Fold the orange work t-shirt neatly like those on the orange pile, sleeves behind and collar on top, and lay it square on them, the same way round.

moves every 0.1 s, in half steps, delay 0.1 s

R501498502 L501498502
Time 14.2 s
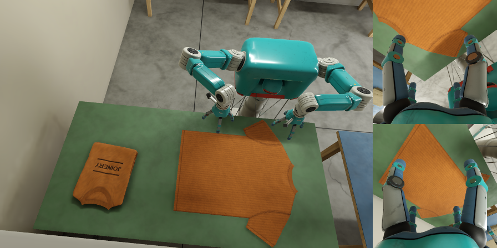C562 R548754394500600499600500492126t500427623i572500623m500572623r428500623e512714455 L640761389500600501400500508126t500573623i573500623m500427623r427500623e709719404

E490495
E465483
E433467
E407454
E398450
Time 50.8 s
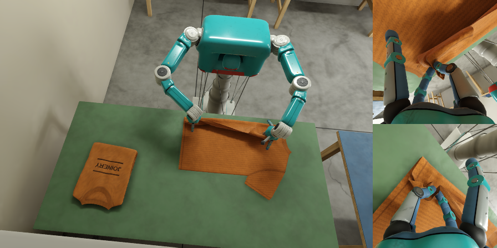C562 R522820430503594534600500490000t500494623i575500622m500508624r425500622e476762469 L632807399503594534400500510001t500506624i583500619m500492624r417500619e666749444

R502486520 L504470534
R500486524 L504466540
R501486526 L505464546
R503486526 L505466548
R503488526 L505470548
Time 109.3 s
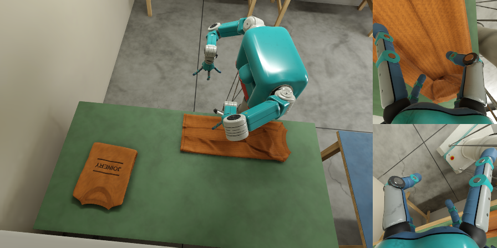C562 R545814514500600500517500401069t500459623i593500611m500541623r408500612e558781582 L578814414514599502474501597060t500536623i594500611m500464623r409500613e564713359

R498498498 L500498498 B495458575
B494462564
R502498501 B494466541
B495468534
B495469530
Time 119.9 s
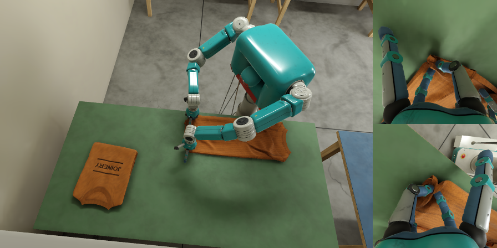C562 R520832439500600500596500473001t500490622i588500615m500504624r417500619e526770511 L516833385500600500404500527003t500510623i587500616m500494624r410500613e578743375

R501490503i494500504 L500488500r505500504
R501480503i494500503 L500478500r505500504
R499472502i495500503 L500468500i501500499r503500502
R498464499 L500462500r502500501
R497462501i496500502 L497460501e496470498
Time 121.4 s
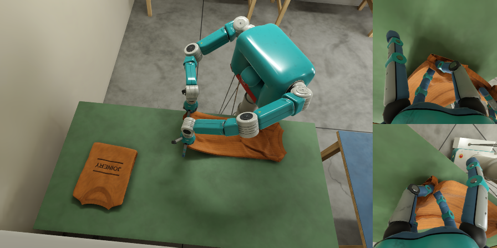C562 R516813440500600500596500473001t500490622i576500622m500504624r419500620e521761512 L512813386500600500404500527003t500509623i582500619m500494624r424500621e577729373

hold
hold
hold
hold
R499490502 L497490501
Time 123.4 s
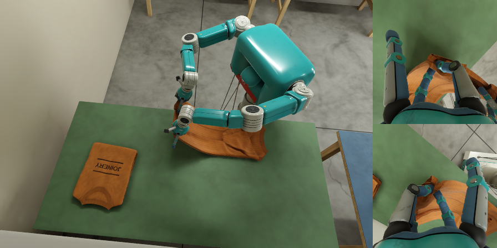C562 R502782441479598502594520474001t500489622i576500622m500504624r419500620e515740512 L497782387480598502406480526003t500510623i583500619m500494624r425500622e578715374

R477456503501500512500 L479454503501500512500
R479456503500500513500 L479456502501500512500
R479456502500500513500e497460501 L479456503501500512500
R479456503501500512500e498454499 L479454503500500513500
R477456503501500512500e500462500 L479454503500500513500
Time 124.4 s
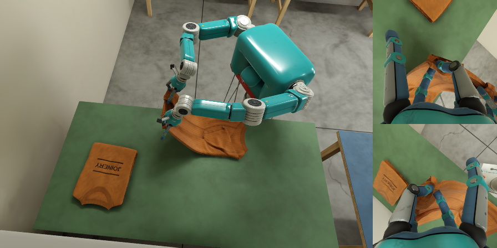C562 R488759443459591504588541474001t500489622i576500622m500504624r419500620e515722512 L483759388459591504412459525002t500510623i583500619m500494624r425500622e578708378

R475456502500500513500 L477456503501500512500
R475458502501500512500 L476458504501500512500
R477462503501500512500 L476460504500500511500
R480466504502500510500 L479464502500500511500
R486472502500500509500 L486472502500500509500
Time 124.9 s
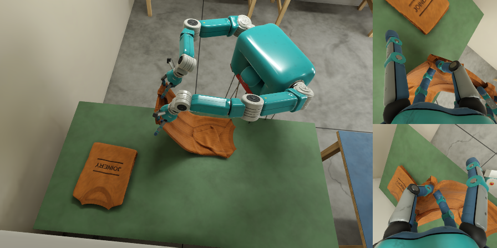C562 R481749443450586505583550475001t500489622i576500622m500504624r419500620e516717511 L476749389449586504417450525002t500510623i583500619m500495624r425500622e576708384

R490478502499500506500 L490480502
R496488500 L495488502501500503500
R499494502
hold
hold
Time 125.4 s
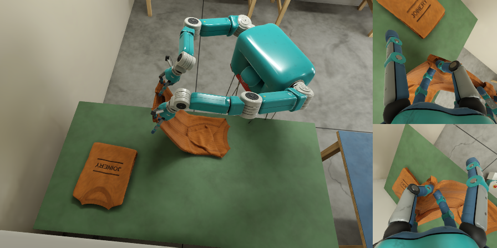C562 R479747443447585505582552475001t500489622i576500622m500504624r419500620e516715511 L474747389447585505418448525002t500510623i583500619m500495624r425500622e575708386

hold
hold
R504496502
hold
hold
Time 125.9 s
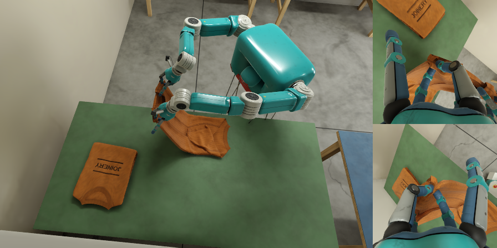C562 R479747443447585505582552475001t500489622i576500622m500504624r419500620e516715511 L474747389447585505418448525002t500510623i583500619m500495624r425500622e575708385

hold
hold
hold
hold
hold
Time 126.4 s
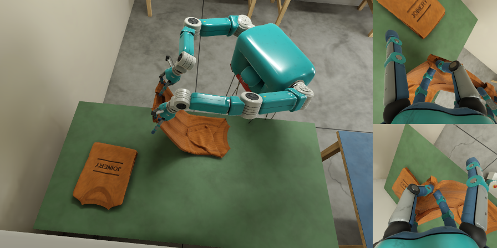C562 R479747443447585505582552475001t500489622i576500622m500504624r419500620e516715511 L474747389447585505418448525002t500510623i583500619m500495624r425500622e575708385

hold
hold
R511500500 L509500500
R520504500 L518504499
R529510500 L529508498
R536514499 L537512497
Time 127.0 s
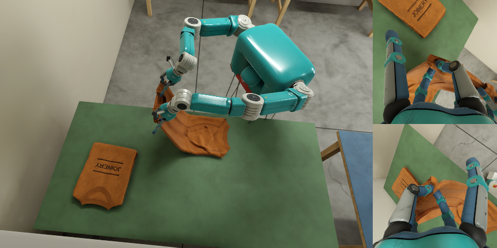C562 R482748443447585505582552475001t500489622i576500622m500504624r419500620e516716512 L477748389447585505418448525002t500510623i583500619m500495624r425500622e578705379

R540518499e500500500 L541518497
R546522497e503492499 L544522496e532478458
R545522498e502494496 L546522497
R543524498e502496496 L545524498
R543526498e502494495 L542528499501500498500
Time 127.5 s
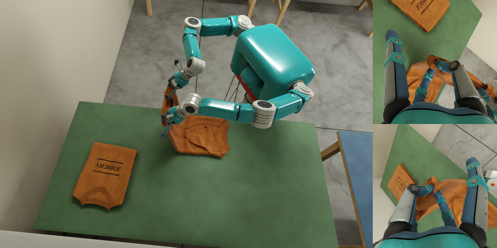C562 R492754442447585505582552475001t500489622i576500622m500504624r419500620e516715512 L488754388447585505418448525002t500510623i583500619m500495624r425500622e587700368

R541528497501500498500e502498495 L540528499
R540530499 L539528496
R540530499501500498500 L539530496
R540530499 L539530496499500497500
R538532498 L538532498
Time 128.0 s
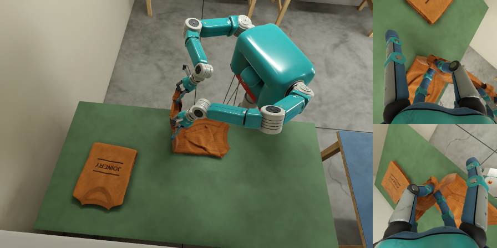C562 R503763441448585505582551475001t500489622i576500622m500504624r419500620e516717509 L498763387448585505418448525002t500510623i583500619m500495624r425500622e593698361

R538532498e503508488 L538532498
R538532498501500498500e506496487 L538532498
R538532498e505500489 L538534498501500498500
R536534499 L537534497
R536534499 L536534499
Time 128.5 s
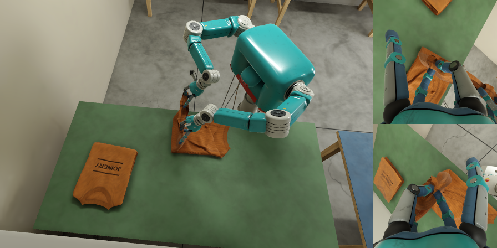C562 R513773440449586505583551475001t500489622i576500622m500504624r419500620e518719506 L508773386449586505417450525002t500510623i583500619m500495624r425500622e598699357

R538534498499500497500 L537534497
R538534498 L538534498499500497500
R538534498 L538534498
R538532500 L537532497
R538532498 L537532497
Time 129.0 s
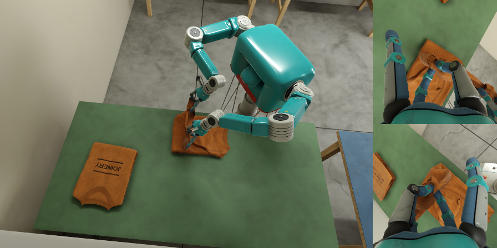C562 R522783440450587505583549475001t500489622i576500622m500504624r418500620e519725501 L518783385450587504417451525002t500510623i583500619m500495624r425500622e601700354

R538532498499500497500 L538532498499500497500
R538532498 L538532498
R538532498500500496500 L539532496500500496500e508508488
R538532498 L537532495e507508490
R538530498499500497500 L537532497500500496500
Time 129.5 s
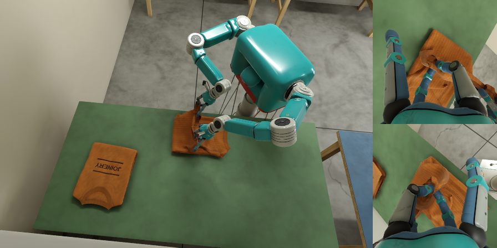C562 R532792439452588504585547475001t500489622i576500622m500504624r418500620e522732496 L528792384452588504415453525002t500510623i583500619m500495624r425500622e603702350

R538532498500500496500 L538534498500500496500
R538532498500500496500 L538530498500500496500
R538530498500500496500 L538532498
R538530498 L538532498499500497500
R538532498499500497500 L538532498500500496500
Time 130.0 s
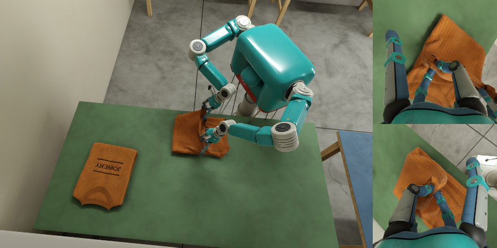C562 R543802438456590504586544475001t500489622i576500622m500504624r418500620e525739492 L538802383455589504414456525002t500510623i583500619m500495624r425500622e606708346

R538532498500500496500 L538532498500500496500
R538532498500500496500 L537532495500500496500
R534528498 L535530496e509518489
R529524498499500497500 L532526497499500497500
R524520500 L524518500499500497500
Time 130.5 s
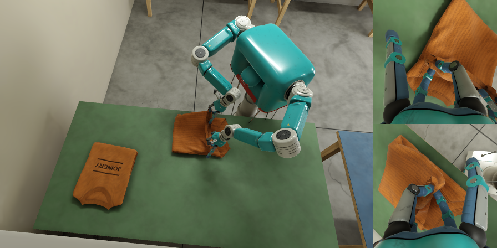C562 R552811437458591504587541475001t500489622i576500622m500504624r418500619e529745488 L547811382458591504412459525002t500510623i583500619m500494624r425500622e609713343

R518514499 L518512499499500497500
R511504500501500498500 L509504500
hold
hold
R502498501
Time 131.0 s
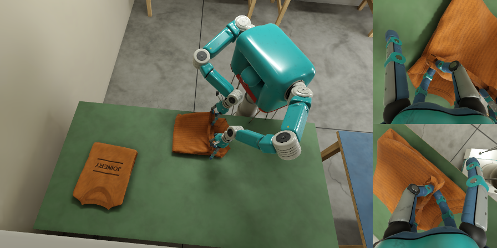C562 R555813437460591504588540475001t500489622i576500622m500504624r418500619e530747487 L551814382460591504412460525002t500510623i583500619m500494624r425500622e610715342

hold
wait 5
L502498501
hold
hold
hold
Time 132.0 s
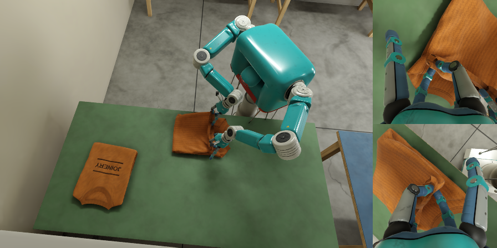C562 R555814437460592504588540475001t500489622i576500622m500504624r417500619e530747487 L551814382460591504412460525002t500510623i583500619m500494624r425500622e610715342

hold
hold
hold
hold
hold
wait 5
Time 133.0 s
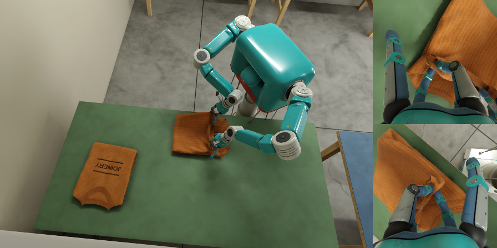C562 R555814437460591504588540475001t500489622i576500622m500504624r417500619e530747487 L551814382460591504412460525002t500510623i583500619m500494624r425500622e610715342

hold
hold
hold
hold
hold
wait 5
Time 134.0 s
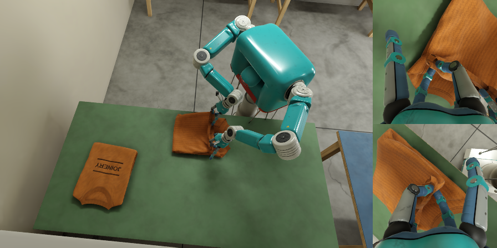C562 R555814437460591504588540475001t500489622i576500622m500504624r417500619e530747487 L551814382460591504412460525002t500510623i583500619m500494624r425500622e610715342

hold
hold
hold
hold
hold
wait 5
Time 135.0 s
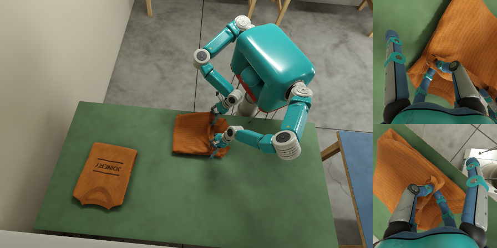C562 R555814437460591504588540475001t500489622i576500622m500504624r417500619e530747487 L551814382460591504412460525002t500510623i583500619m500494624r425500622e610715342

R506500501 L506500501
R511504500 L511504500
R517508501 L518508499
R522512501 L522510501501500498500
R524514500499500497500 L524514500499500497500
R526514501 L526516501499500497500
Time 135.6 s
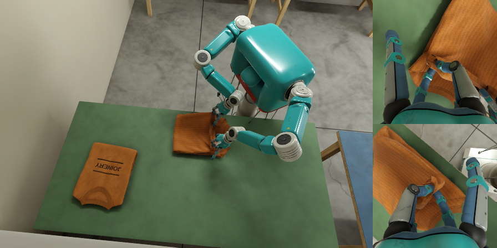C562 R559816437460592504588540475001t500489622i576500622m500504624r417500619e533749485 L554816382460592504412461526002t500510623i583500619m500494624r425500622e612718341

R528516502499500497500 L528516502
R530516501 L529516500501500498500
R526514501 L527514499499500497500e506510496
R523512502501500498500 L523512502499500497500e503508497
R517508501 L516508503e503508497
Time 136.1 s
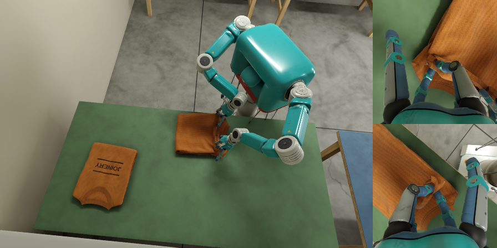C562 R566821436462592504589538475001t500489622i576500622m500504624r417500619e536753483 L561821382462593503411463526002t500510623i583500619m500494624r425500622e614721339

R513506500 L513506500e503508499
hold
hold
L502498501
R502498501
hold
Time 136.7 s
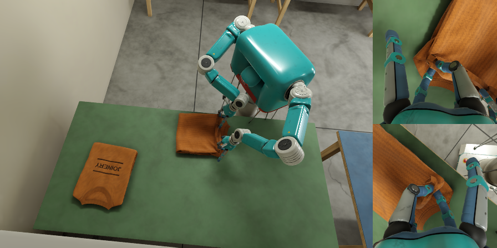C562 R568823436463593504589537474001t500489622i576500622m500504624r417500619e537754482 L563823382463593503411463526002t500510623i583500619m500494624r425500622e615722339

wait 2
Rt500529476
Rt500522483i504500498m500468466r496500497 Lt500476481i504500497m500534466r496500498
Rt500502495i511500494m500492488r493500495 Lt500497494i507500495m500509488r490500495
Rt500483501i515500491m500522499r488500491 Lt500517500i512500491m500480499r484500491
Rt500478502i513500492m500528500 Lt500522501m500473500
Rt500477503i510500493m500533502 Lt500524502m500469502r489500492
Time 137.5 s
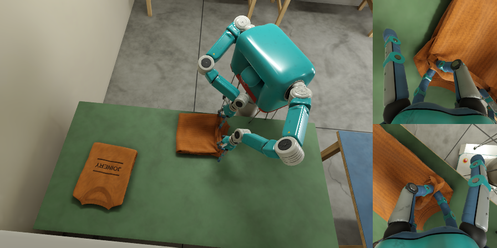C562 R568823436463593504589537475014t500482621i587500616m500510620r411500614e537754482 L563823382463593503411463526015t500517622i589500615m500489621r414500616e615722339

Rt500490501i507500494m500518501 Lt500511500i505500495m500483501r492500494
Ri505500496m500506500r497500497 Lt500502500m500494500
Rt500502500m500499501r498500498
Ri503500497 Li503500497m500501500
Rr498500498 Li503500497
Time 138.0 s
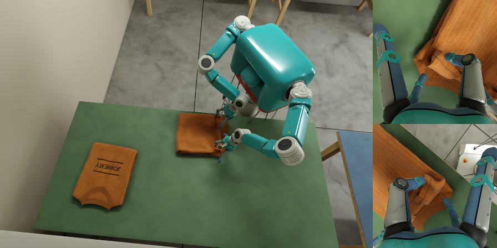C562 R568823436463593504589537475050t500468623i595500610m500532623r406500610e537754482 L563823382463593503411463526051t500532623i593500611m500467623r404500608e615722339

hold
Ri503500497
hold
Ri503500497
Ri503500497
R500490500499502497500 L502492501499502497500
R500482500497506497500 L499484502498506495500
R498474499496510494500 L497474503496510494500
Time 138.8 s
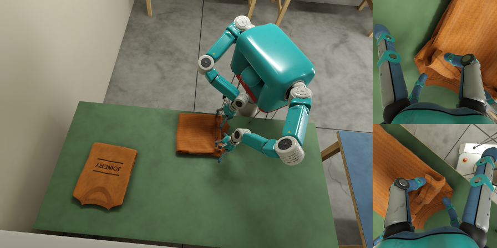C562 R568821436464593504589536472049t500468623i594500611m500532623r406500610e537754483 L563821382465593503411465528051t500532623i593500612m500468623r404500608e614720339

R499470497495512491500 L497468503495512491500
R497470497494516489500 L495470502494514489500
R495474498492518488500 L489474504492516488500e478472519
R487484499493520486500 L484482506492520488500e476482518
R479490497495520487500 L477490507493522486500e469488521
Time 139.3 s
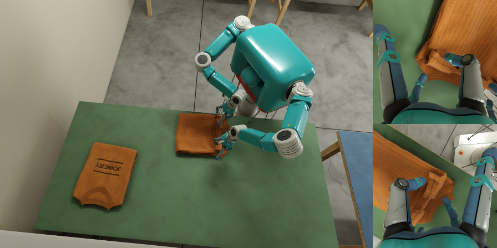C562 R566815435475597503587524457049t500468623i594500611m500532623r406500610e532753487 L561815383475597502413476543051t500532623i593500612m500468623r404500608e609711344

R469492497495522487500 L470492508495522487500e465494524
R462494496495522487500 L463492509495522487500e465496524
R460494497494522489500 L461494509495522487500
R460494497494522489500 L460496510494522489500
R461498498495522487500 L465498510494522489500
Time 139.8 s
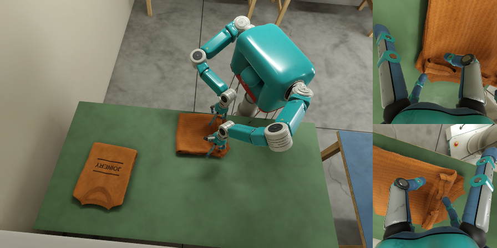C562 R556814435487599502579511439049t500468623i594500611m500532623r406500610e527755495 L551814385487599502421489561051t500532623i593500612m500468623r404500608e599710351

R466502498495522487500 L467500509495522487500
R470510499497520488500 L472508509497520488500
R472520498498520490500 L474520508498520490500
R479526497499518493500 L481526507497518492500
R490528498499514493500 L489528504499514493500
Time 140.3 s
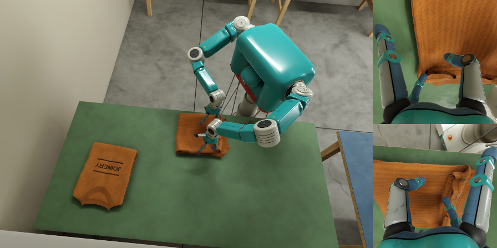C562 R548818434498600501566502425049t500468623i594500611m500532623r406500610e525759501 L544819387498600500433499575051t500532623i593500612m500468623r404500608e590717357

R498526499 L497528501500508496500
R504526502 L502526501
R506520501 L504520502
R504516500500500500500 L504514500
R502508501 L504508500
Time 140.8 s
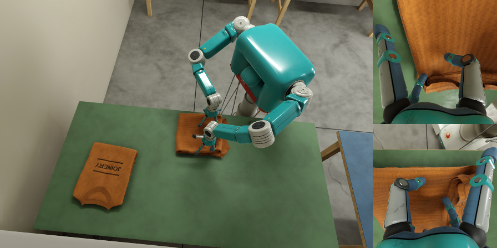C562 R548825434500600500564500423049t500468623i594500611m500532623r406500610e526763502 L544825387500600500436500577051t500532623i593500612m500468623r404500608e588722358

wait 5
R502498501
hold
hold
R506502501 L504500500
R511506500 L509504500
R516508499 L515508500
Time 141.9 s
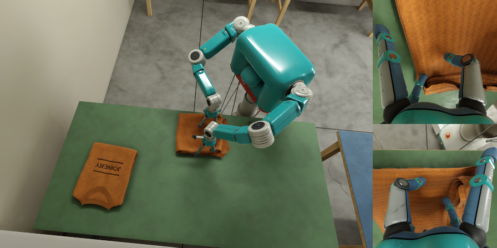C562 R549826434500600500564500423049t500468623i594500611m500532623r406500610e527764502 L544826387500600500436500577051t500532623i593500612m500468623r404500608e588723358

R521506498 L521506498
R525502498 L528502497
R531500499 L532500497
R534498498 L532498497e507488494
R534498498 L534498498
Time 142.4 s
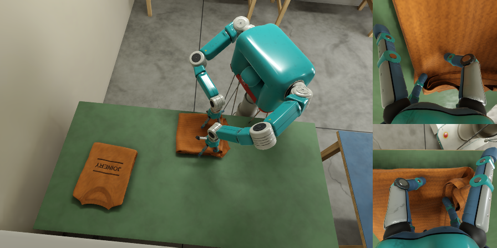C562 R555828433500600500564500423049t500468623i594500611m500532623r406500610e529765499 L551828387500600500436500577051t500532623i593500612m500468623r404500608e591721356

R534500498 L534498498
R534500498 L534500498
R534498498 L534500498
R533498500e517518492 L534500498
R531500499e523532497 L532500497
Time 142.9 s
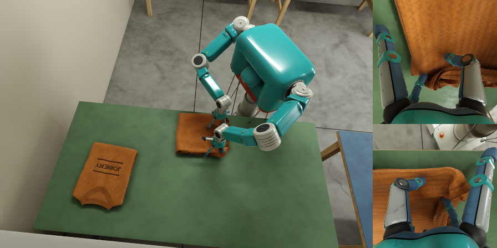C562 R564828432500600500564500423049t500468623i594500611m500532623r406500610e533768496 L560828386500600500436500577051t500532623i593500612m500468623r404500608e594719353

R532500497e527538499 L531500499
R534500498e529538498 L534500498e518504484
R535498496e532536497 L536500499e526512477
R537500497e533534495 L537500497e526512477
R539500496e535534496 L538500498
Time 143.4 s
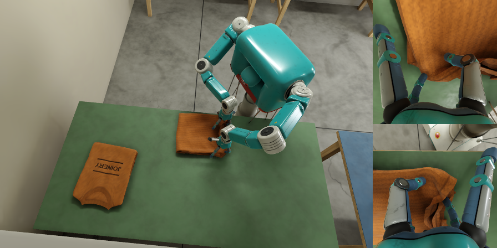C562 R573829431500600500564500423049t500468623i594500611m500532623r406500610e541777495 L568829385500600500436500577051t500532623i593500612m500468623r404500608e599720348

R537500497e533530495 L537500497
R529498498e528522497 L529500498
R521494498e519514498 L522496499
R513488500e512508499 L513488500
R509476500e507504499 L509474500
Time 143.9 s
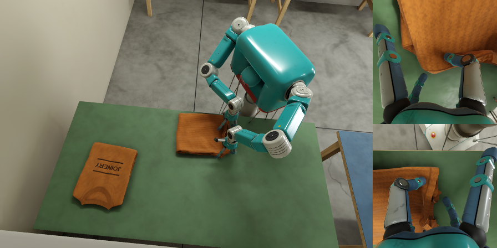C562 R580829431500600501564500423049t500468623i594500611m500532623r406500610e547783494 L576829384500600500436500577051t500532623i593500612m500468623r404500608e603720346

R504464500e505502498 L504464500
R502462501e503498497 L504462502
R502464501500498500500e500496496 L502466501500498500500
R497468501500496500500 L497470501500496500500
R492472503500496500500 L491472500500496500500
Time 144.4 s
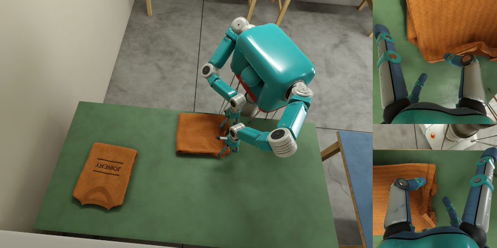C562 R581820431500600500565500424049t500468623i594500611m500532623r406500610e548782493 L577821384500600500435500576051t500532623i593500612m500468623r404500608e606713345

R488472503500494500500 L487470500500496500500
R483474503500494500500 L482472501500494500500
R478474505500496500500 L478474501500494500500
R475476506500496500500 L476476500500496500500
R475478506500496500500 L473478501500496500500
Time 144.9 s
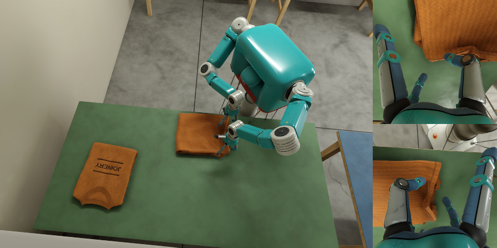C562 R576814432500600500568500427049t500468623i594500611m500532623r406500610e544779494 L572814384500600500432500573051t500532623i593500612m500468623r404500608e606709346

R476482504499496502500 L473480501500496500500
R480486504499496502500 L479484502
R485488504 L487488500500498500500
R492492503 L493492501
hold
